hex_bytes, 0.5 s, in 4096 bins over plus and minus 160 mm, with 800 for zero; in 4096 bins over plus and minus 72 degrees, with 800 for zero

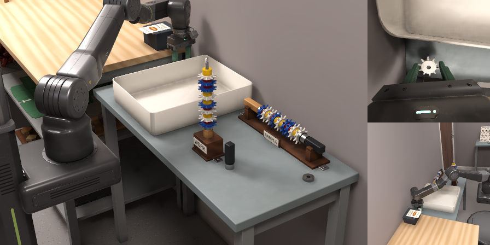R -39 932 2174, 0 100 0, -75 0 -66, 54. Base. Camera 979, -2 49 87, 100 4 0

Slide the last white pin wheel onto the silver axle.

A7EA1934D7FA80782B994800800800
